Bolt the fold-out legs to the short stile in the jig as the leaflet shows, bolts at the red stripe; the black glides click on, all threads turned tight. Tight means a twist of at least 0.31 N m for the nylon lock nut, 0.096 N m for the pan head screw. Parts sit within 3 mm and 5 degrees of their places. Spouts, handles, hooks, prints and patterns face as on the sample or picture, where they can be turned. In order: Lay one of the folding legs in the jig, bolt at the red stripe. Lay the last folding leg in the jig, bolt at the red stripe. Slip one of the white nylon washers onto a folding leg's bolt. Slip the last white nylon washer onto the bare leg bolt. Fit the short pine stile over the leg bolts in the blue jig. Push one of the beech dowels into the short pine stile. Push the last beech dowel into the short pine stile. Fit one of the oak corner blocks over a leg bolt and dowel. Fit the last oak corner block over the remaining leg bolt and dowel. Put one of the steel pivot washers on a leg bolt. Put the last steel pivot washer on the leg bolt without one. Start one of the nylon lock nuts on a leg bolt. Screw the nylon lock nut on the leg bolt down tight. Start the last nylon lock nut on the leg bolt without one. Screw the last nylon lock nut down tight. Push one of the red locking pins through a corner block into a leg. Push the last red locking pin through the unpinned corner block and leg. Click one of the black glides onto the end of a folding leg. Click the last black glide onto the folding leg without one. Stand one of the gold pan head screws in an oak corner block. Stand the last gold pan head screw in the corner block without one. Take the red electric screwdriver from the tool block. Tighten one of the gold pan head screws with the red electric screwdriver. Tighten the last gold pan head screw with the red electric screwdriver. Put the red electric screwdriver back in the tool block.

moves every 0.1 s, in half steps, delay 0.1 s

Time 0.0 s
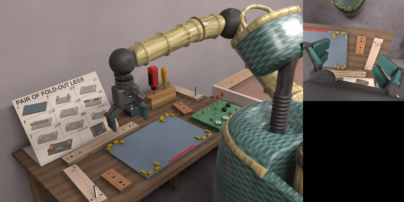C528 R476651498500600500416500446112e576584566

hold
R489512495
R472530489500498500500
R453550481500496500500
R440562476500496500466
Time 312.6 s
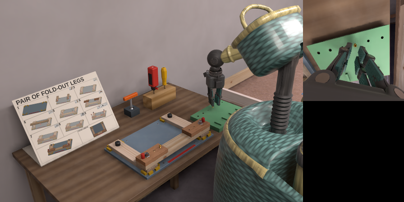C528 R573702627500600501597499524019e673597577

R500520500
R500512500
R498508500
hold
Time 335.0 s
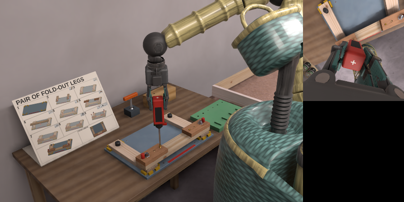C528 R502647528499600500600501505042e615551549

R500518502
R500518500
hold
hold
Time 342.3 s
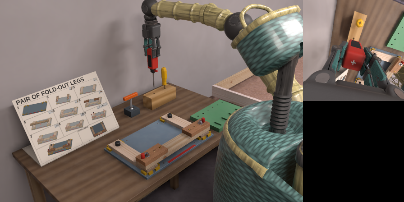C528 R495642656500600500571501429042e586590575

R498514500
R498528500
R500534500
R500530500
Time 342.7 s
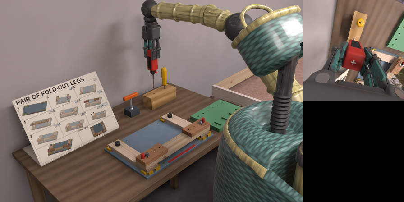C528 R495646656500600500571501429042e586591576

R500528498
R498528498
R500534498
R500540500
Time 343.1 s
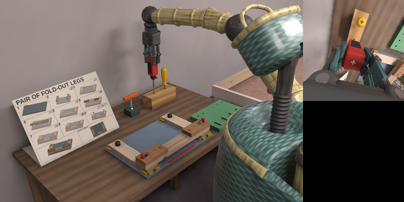C528 R495653656500600500571501429042e588593577

R500546500
R500546498
R500542498
R500532498
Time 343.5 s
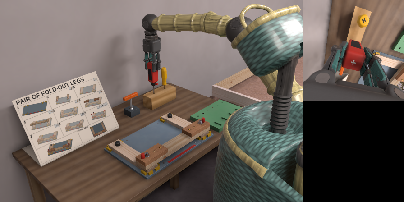C528 R495664656500600500571500429042e589596579

R500516500
hold
hold
hold
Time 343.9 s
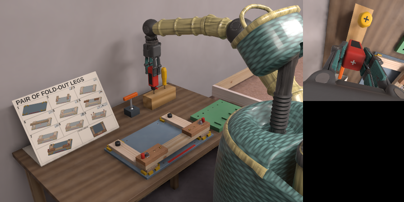C528 R495667656499600500571501429042e589597580

hold
R500498498500500500522
hold
hold
R498500500
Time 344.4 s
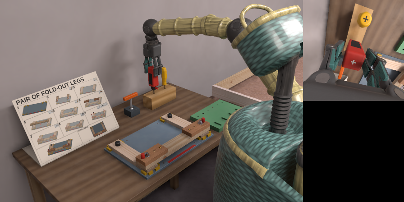C528 R495667655499600500571501429064e589596580

hold
hold
hold
R500476498
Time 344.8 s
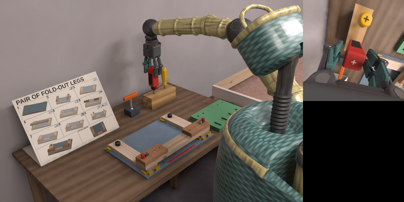C528 R495667656499600500571501429064e589597580

R500452498
R500434498
R498430498
R498430500
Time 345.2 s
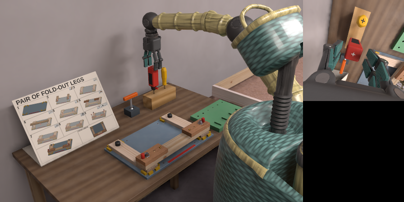C528 R495655655499600500571501429064e588593578

R500432500
R500442500
R500458498
R498480500
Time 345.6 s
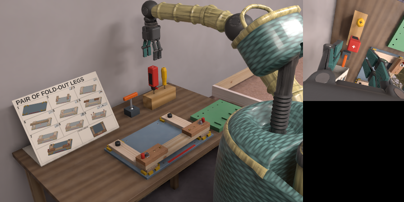C528 R495643655499600500571501429064e586591576

R500494500
hold
hold
hold
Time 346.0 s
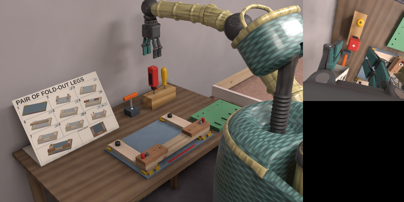C528 R495642656499600500571500429064e586591575

hold
hold
hold
hold
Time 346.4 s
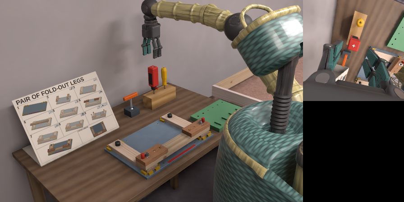C528 R495642656499600500571500429064e586591575

hold
hold
hold
hold
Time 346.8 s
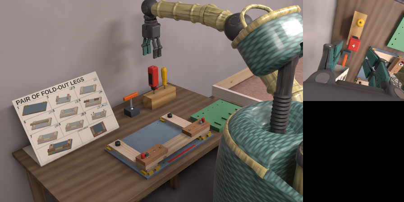C528 R495642656499600500571500429064e586591575

done
